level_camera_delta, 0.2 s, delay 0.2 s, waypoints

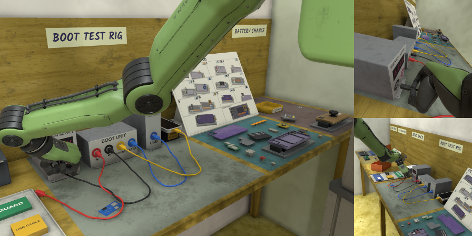R -306 389 698, -28 92 29, 83 7 56, 0, tips 18 37 106, 19 53 108, 7 44 66, -10 42 59. Base. Camera 426, 0 32 95, 100 0 0

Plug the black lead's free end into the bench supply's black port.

R498500503501500499501t500503498i501497498m500500500r500500500 B500500500
